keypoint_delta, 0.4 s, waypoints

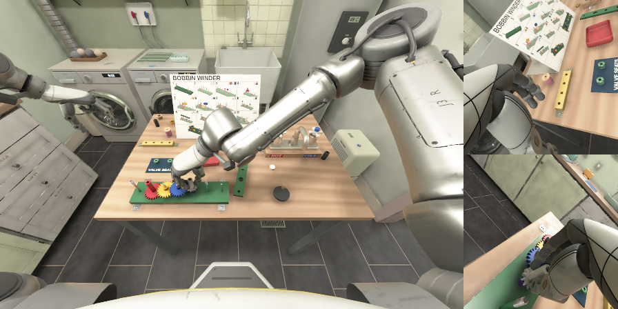R -132 439 266, -6 100 4, -96 -5 -27, 11, tips 16 36 134, 26 62 135, 6 63 135, -11 47 60. L -479 341 447, 0 100 -1, -76 0 -66, 69, tips 11 -7 134, 25 -95 136, 6 -90 136, -11 -44 71. Base. Head 0 48. Camera 511, 0 75 67, 100 0 0

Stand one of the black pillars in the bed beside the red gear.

R506419504513500496496500503t500497500i500505500m500504500r500499506 L536537582527501516470500486t503484500i500517500m500515500r500500500 B500500500 E500500
